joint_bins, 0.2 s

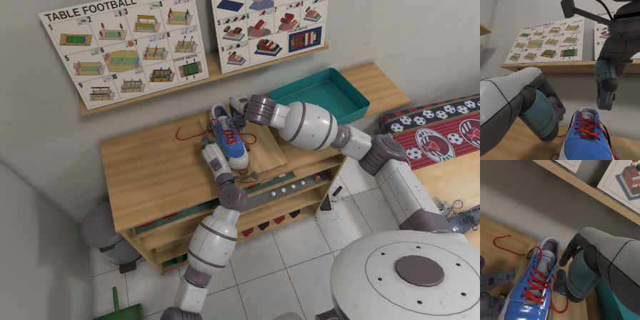R joints 105 24 -63 93 34 -85 65, 898 3 915, 13 9 -99, 99 -11 12, 1, tips 24 43 133, 27 74 135, 8 54 93. L joints 61 29 -37 115 -37 -54 98, 848 103 905, 86 -28 -42, -50 -49 -71, 0, tips 29 -55 100, 26 -59 153, 9 -54 93. Torso joints 315. Base. Camera 176 271 1826, 51 -20 -84, -37 -93 0

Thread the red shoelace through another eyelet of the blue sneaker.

128 128 128 128 128 128 126 2 128 128 128 128 128 128 128 128 128 128 128 128 128 128 128 128 0 128 128 128 128 128 128 128 128 128 128 128 128 128
